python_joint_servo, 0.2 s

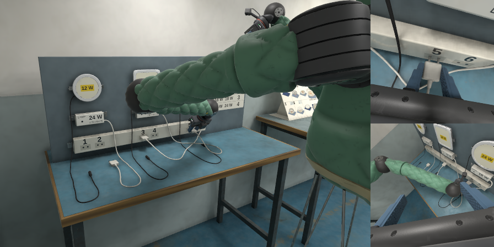R joints 55 34 -25 121 -98 90 11, 705 -104 524, 29 70 -66, 85 -50 -16, 110. L joints 72 20 -96 85 -150 65 83, 932 -37 73, 67 1 -75, 1 -100 0, 34. Torso joints 798. Camera -200 709 527, 81 -50 -30, -52 -86 3
right.servo_j([0.958, 0.595, -0.444, 2.112, -1.707, 1.577, 0.193])
right.gripper.move(0.110)
left.servo_j([1.258, 0.354, -1.678, 1.481, -2.610, 1.138, 1.443])
left.gripper.move(0.034)
torso.move(0.798)

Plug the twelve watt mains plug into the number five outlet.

right.servo_j([0.957, 0.595, -0.444, 2.111, -1.708, 1.576, 0.191])
left.servo_j([1.261, 0.341, -1.679, 1.442, -2.598, 1.114, 1.427])
left.gripper.move(0.024)
